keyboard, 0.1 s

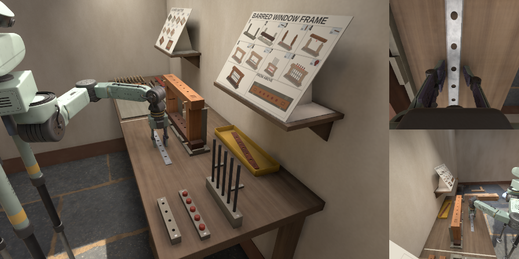R -171 600 976, 0 100 0, -93 0 -36, 40. Base. Camera 622, 0 48 88, 100 0 0

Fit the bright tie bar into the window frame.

> f3
